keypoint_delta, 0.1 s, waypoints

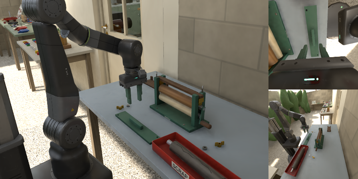R -26 478 1003, 0 100 0, -85 0 -53, 41. Base. Camera 619, -2 40 92, 100 6 0

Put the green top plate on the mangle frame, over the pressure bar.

R500574500495500499504500504 B500500500
